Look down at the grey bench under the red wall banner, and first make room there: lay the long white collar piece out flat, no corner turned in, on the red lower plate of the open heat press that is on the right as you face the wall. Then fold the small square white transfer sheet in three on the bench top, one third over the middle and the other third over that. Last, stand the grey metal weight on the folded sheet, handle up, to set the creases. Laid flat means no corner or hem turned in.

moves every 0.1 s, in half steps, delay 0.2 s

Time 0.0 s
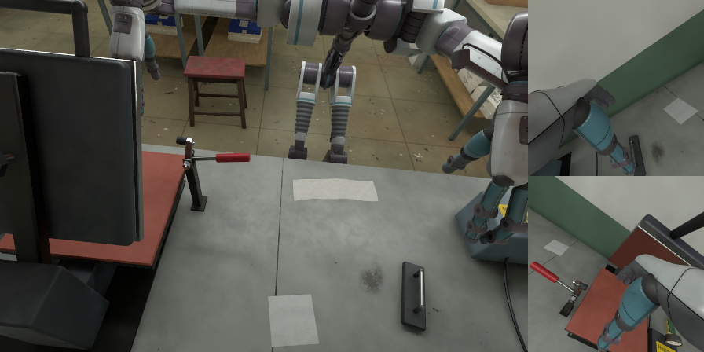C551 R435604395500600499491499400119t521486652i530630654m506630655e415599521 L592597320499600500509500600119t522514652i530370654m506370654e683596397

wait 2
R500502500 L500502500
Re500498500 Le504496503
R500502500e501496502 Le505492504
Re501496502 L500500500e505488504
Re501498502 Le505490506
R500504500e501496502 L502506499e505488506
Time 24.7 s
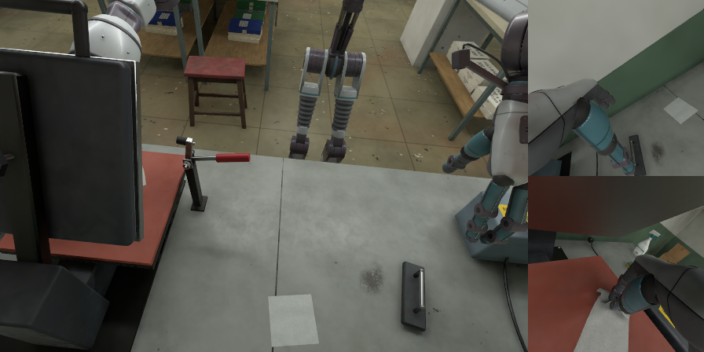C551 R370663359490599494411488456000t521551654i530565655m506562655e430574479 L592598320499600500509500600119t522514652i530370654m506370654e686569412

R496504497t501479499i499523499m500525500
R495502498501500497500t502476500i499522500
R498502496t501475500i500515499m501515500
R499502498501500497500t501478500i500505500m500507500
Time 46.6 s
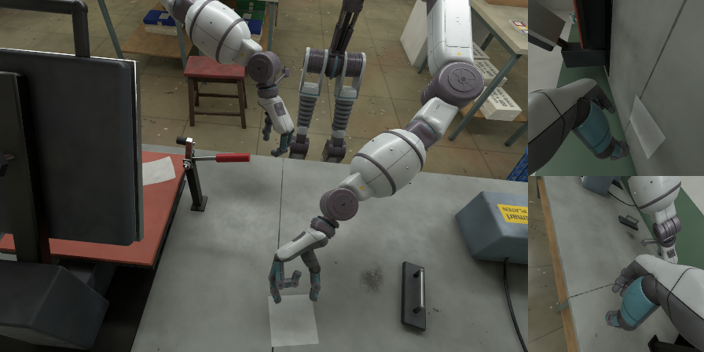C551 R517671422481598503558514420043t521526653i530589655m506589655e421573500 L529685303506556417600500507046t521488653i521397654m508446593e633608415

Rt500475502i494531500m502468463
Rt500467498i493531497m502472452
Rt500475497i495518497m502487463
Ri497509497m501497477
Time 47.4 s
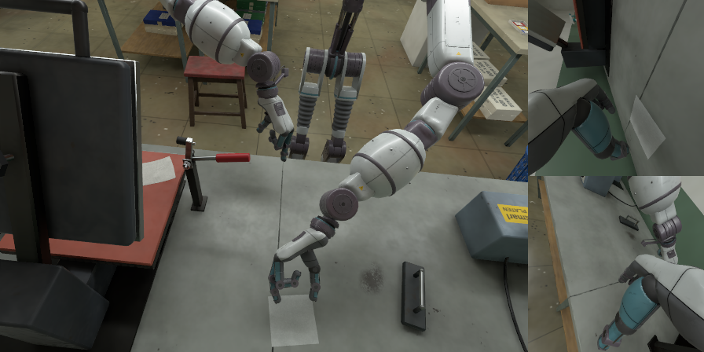C551 R517671422481598503558514420083t521487652i521625654m508554594e421573500 L529685303505556417600500507046t521488653i521397654m508446593e633608415

R511506508496492502500t500513501i500492500 L497532488
R516510515493486503500t500512500i500491500 L493550486
R519512517491480504500t500510500i500491500 L490556485
R521512521491478504500t500510500i500491500 L495546489
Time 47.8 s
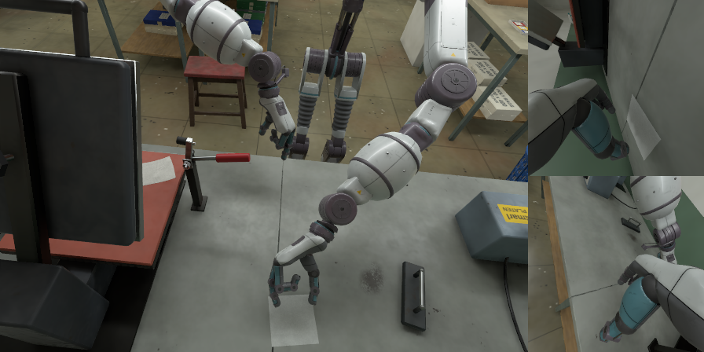C551 R519672423479598499562513423064t522501653i522616655m508554593e422574500 L528691301505556417600500507046t521488653i521397654m508446593e626611417

R521512521491478504500t500511500i500490500 L497532495
R519508517493482503500t500511500i500490500 L502524499
R514506511495488503500t500510500i500490500 L501520502
R505504506t500509500i500490500 L500514500
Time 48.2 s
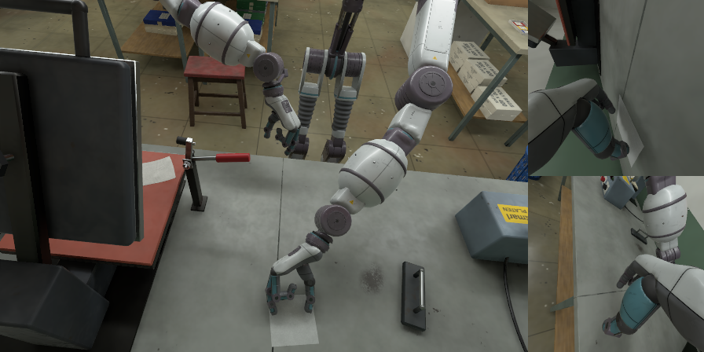C551 R523674427477597490573510432045t521514653i522604655m508554593e422576500 L527699300505556417600500506046t521488653i521397654m508446593e617616421

Rt500509500i500489500
Rt500509500i501489500
Rt500508500i501494500
Rt500503500i501496500
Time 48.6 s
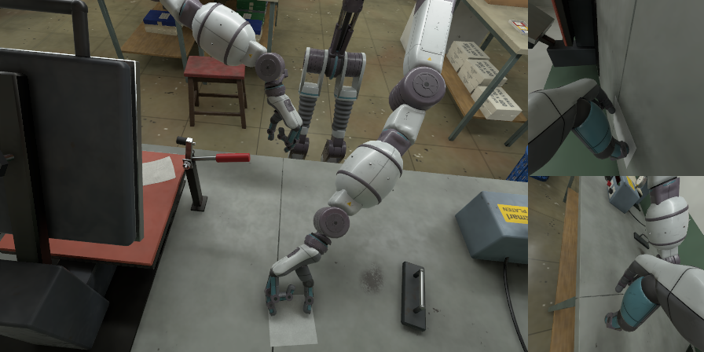C551 R523675428477596488574510434029t521524653i522592655m508554593e422576500 L527701300505556417600500506046t521488653i521397654m508446593e615617422

Rt500499500i500498500
Rt500499500i500497500m500500499
Rt500501500i500499500m500501500
Rt500502500
Rm500500501
hold
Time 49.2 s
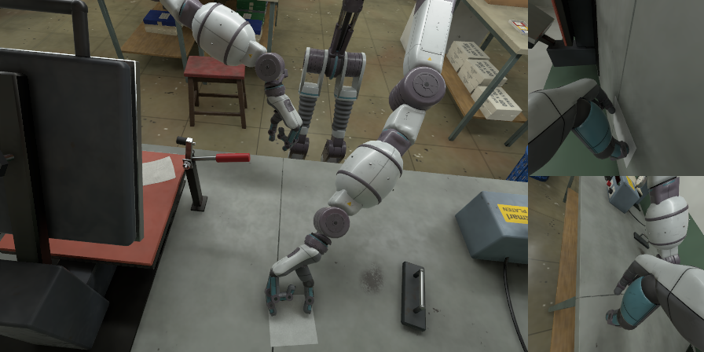C551 R523675428477597488574510434021t521529654i523586655m508554593e422576500 L527701300506556417600500507046t521488653i521397654m508446593e615617422

hold
L500504500
L500508500
L501508502
R500500500 L501508502501500502500i501500500
hold
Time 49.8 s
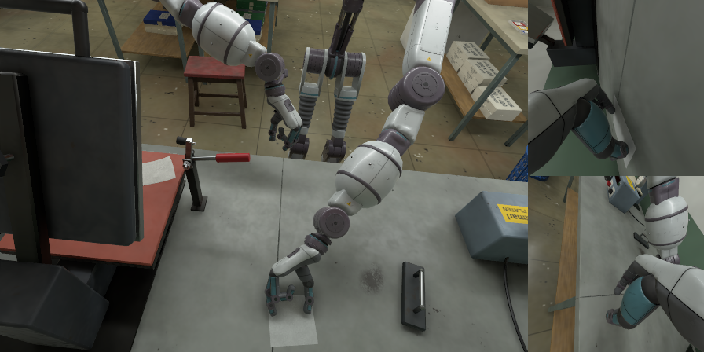C551 R523675428477597488574510434021t521529654i523586655m508554593e422576500 L527701300506556417600500507046t520488653i520397654m508446593e614617423

hold
R505502502498496501500 L509508518t503499501i502500501
R510506506496492502500 L515508537
R517508512494488501500 L522508547500502500500t504500500
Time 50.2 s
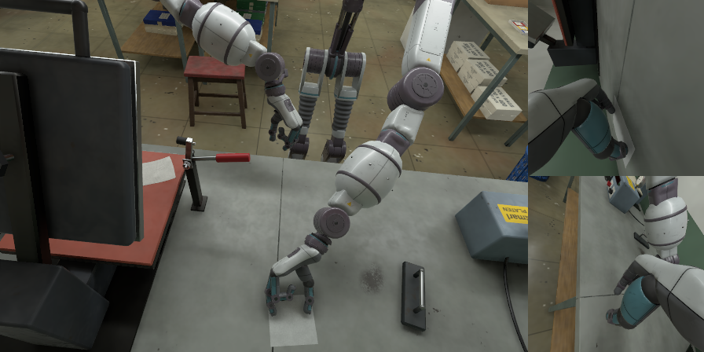C551 R524675428477596488575510434021t521529654i523586655m508554593e422576500 L528701300505556417600501507046t519488653i520397654m508446593e617618423

R519510513491486500500 L522510551502504499500t505501500
R521514517489482501500 L526510559t503500500i502501500
R522516518487480502500 L528510569502502499500i501501500m501500499
R525516521487478502500 L531510576502502499500t502500500m501500498e590526517
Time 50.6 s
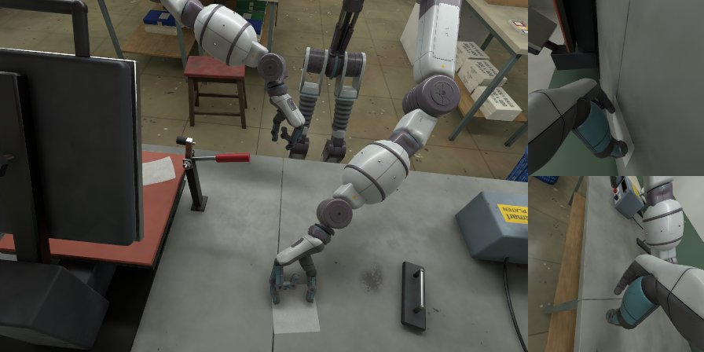C551 R527676430477596482579508439021t521529654i523586655m508554593e422578500 L531701308504555417600501506045t519486653i520395655m508446593e631623423

R528518522487478502500 L532510578502504499500e584522518
R527518520487478502500 L532510578e579520522
R525518521487478502500 L533512579502504499500e574520525
R526518523487478502500 L533512579e570518527
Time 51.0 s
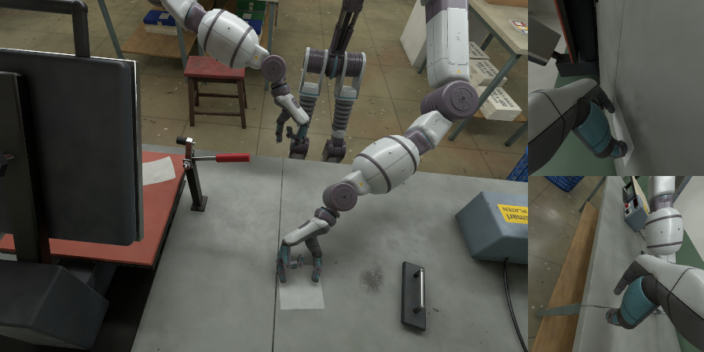C551 R533680434480593469588504453021t521529654i523586655m508554593e423582501 L538701324503555417600501504045t519486653i520394655m509446591e653629428

R526518523487478502500 L533512579e566518528
R527518520487478502500 L532512582502502499500
R526518518487478502500e505514496 L534512581501504497500
R525518521487478502500e505514496 L533512579
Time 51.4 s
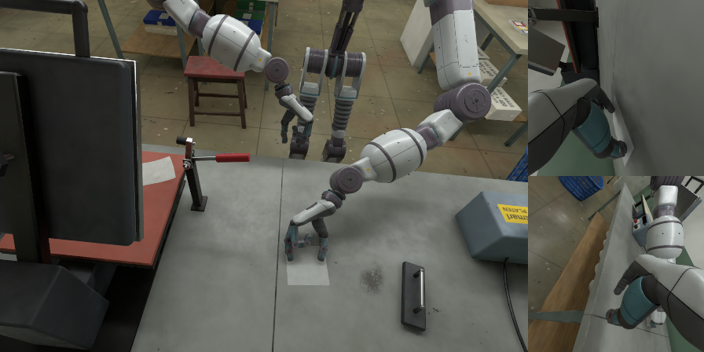C551 R538684439485589458595501468021t521529654i523586655m508554593e424586501 L544701340501555417600502502045t518485653i520394655m509446591e667633434

R523518520487480502500e504516498 L533512579
R522516518489482501500 L532512582504502498500
R518512514491484500500 L534512581504504498500
R514510511494488501500 L533512579
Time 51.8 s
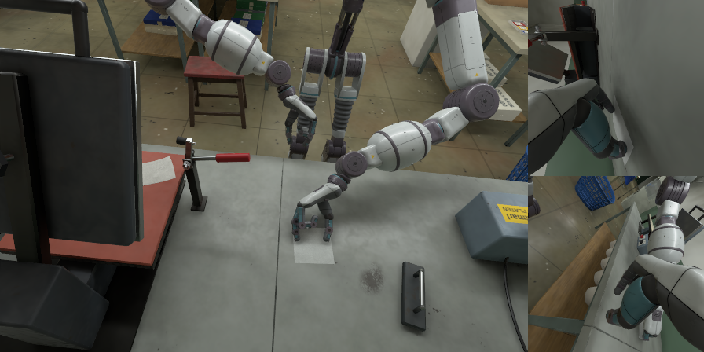C551 R543687442490585449598500481021t521529654i523586655m508554593e425588500 L550701354500555416600501501045t518485653i520394655m509446591e676636439

R511510508496490500500 L533512579501504497500
R507506506 L532512582e547506538
R503502501498498501500 L534512581
R499500498 L532512582503502496500
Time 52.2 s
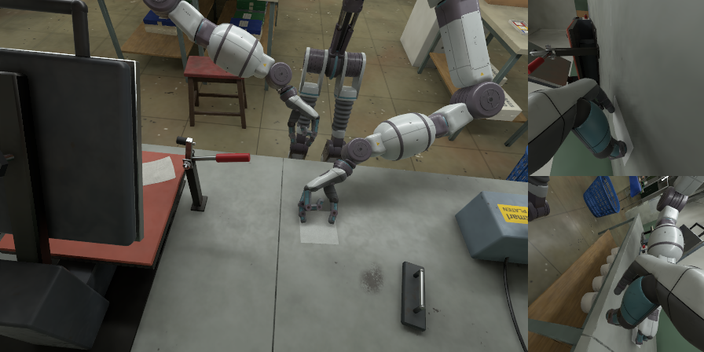C551 R547689445495582443600500491021t521529654i523586655m508554593e425591500 L557701372497555416600502498045t518485653i520394655m509446591e690639450

L532514582504504498500
L534514581
L534514581503502496500e543502539
L535512583503502496500e540500538
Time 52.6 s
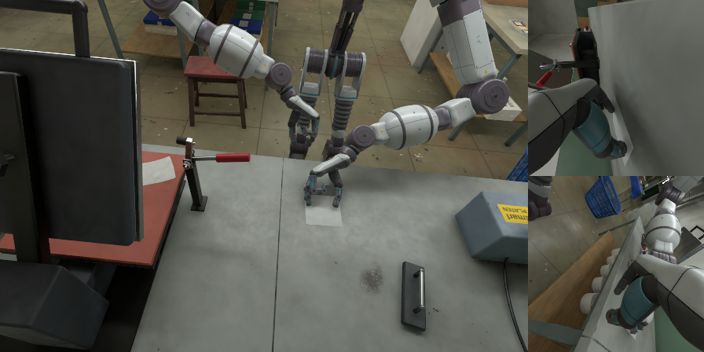C551 R547689445495582443600500492021t521529654i523586655m508554593e425591500 L563701388496555417600502496045t518485653i520394655m509446591e699640459

L535514583503504496500e542500542
L534514581e538500544
L534514581e537498545
L533514579503502496500e536496543
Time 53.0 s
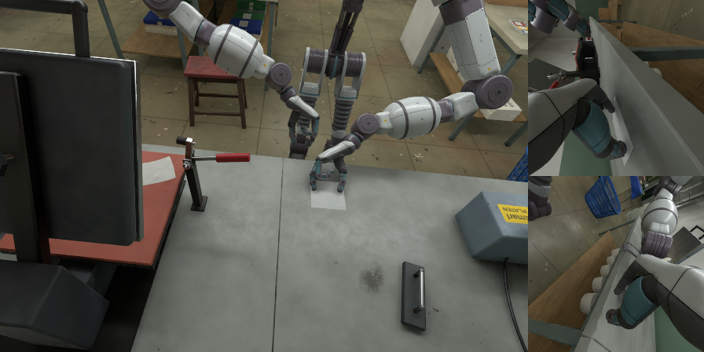C551 R547689445495582443600500492021t521529654i523586655m508554593e425591500 L570701404494555417600502494045t518485653i520394655m509446591e708640468

L531514576503504496500e533496542
L527514567e529496537
L523514558503502496500e523496531
L523514553e522496527
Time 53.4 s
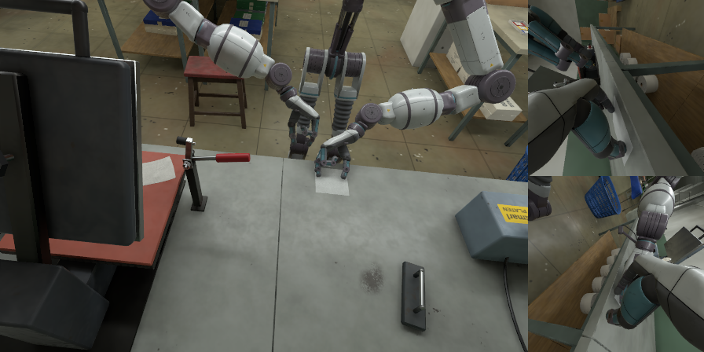C551 R547689445495582443600500492021t521529654i523586655m508554593e425591500 L576701419493555417600502493045t517485653i520393655m509446591e715640477

L521514550503502496500
L515514533
hold
hold
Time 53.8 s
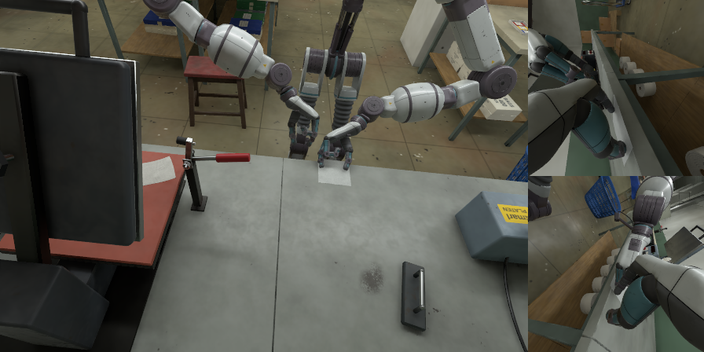C551 R547689445495582443600500492021t521529654i523586655m508554593e425591500 L579701428492555417600502492045t517485653i520393655m509446591e718639482

hold
L504502505503502496500
L504490505505504496500
L503484496517504494500
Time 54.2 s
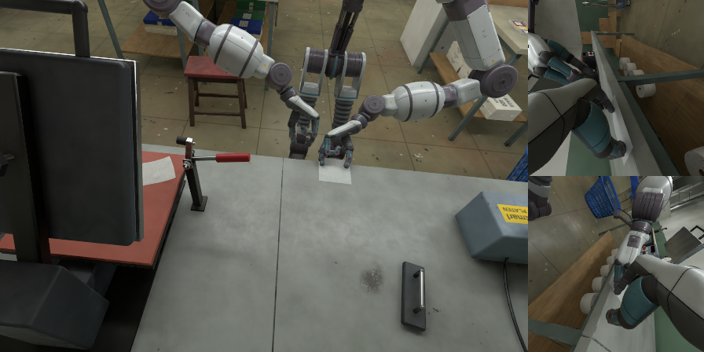C551 R547689445495582443600500492021t521529654i523586655m508554593e425591500 L580701430492555417600502492045t517485653i520393655m509446591e719639483

L500482491531502494500i501502500
R500502500 L498480490538502495500t500502500m500500502
L498482492540500496500i500501500
L498484492542500496500e495442418
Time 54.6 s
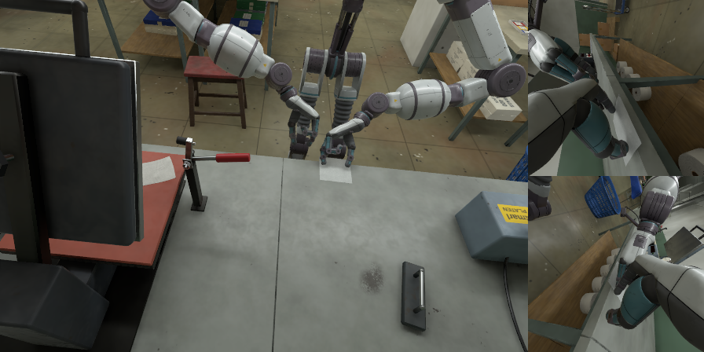C551 R547689445495582443600500492021t521529654i523586655m508554593e425591500 L580698429492566425599500490044t521486653i522396655m509446591e720632472

L498488492542500496500e490440418
L498492487540500496500
R503502501 L498496487542500496500
R516504501497500499500 L499496489542500496500
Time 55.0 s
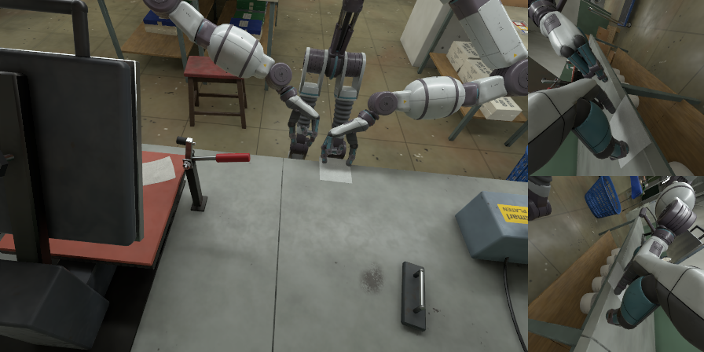C551 R547689445495582443600500492021t521529654i523586655m508554593e425591500 L580696429494584447599501489046t521487653i521397655m509446593e719620457

R535508503496500500500 L499496489542500496500
R560514505494502501500 L498498490540500496500
R578516505491502500500e547574454 L497498488540500496500
R585520506489502501500e555584452 L498500487542500496500
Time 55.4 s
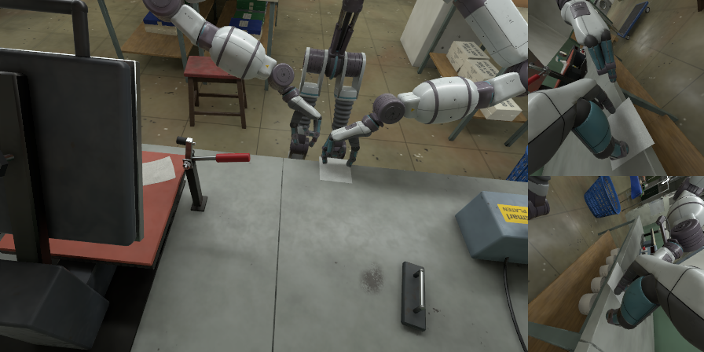C551 R551690445495581441600500492021t521529654i523586655m508554593e427594498 L580695428496595469599501489046t521487653i521397655m509446593e716612447

R583518507487502502500e559582457 L499500485542500496500
R568514508489502501500 L498500487540500496500
R548508504 L498498487540498496500
R526508503497500499500 L496502491540500496500
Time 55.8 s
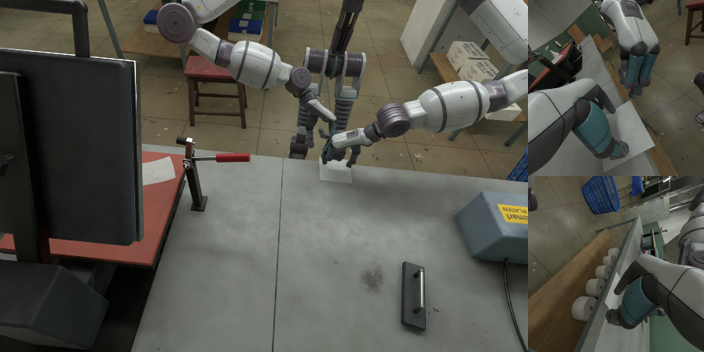C551 R567694446493577436599500490021t521529654i523586655m508554593e438611489 L579696427499600497599501489046t521487653i521397655m509446593e711601436

R509504500498500501500 L495502489540500496500
L497502488539500495500
R498500501 L498504490539500495500
L496504491539500497500e464526488
